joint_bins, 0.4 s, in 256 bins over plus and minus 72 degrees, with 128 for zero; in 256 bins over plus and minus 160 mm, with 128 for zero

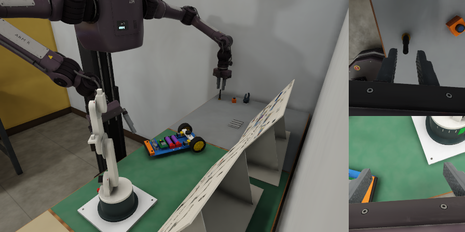R joints 59 97 -114 133 1 -39 -72, 353 -331 146, 58 -3 -82, -31 -93 -18, 105. L joints 61 75 -90 76 -61 -1 -16, 409 522 86, 0 0 -100, 95 -30 0, 28. Torso joints 834. Base. Camera 838 -758 546, -46 76 -45, 85 52 0

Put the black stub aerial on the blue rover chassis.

128 128 128 128 128 128 128 244 120 120 126 116 138 131 125 64 128 128 128 128
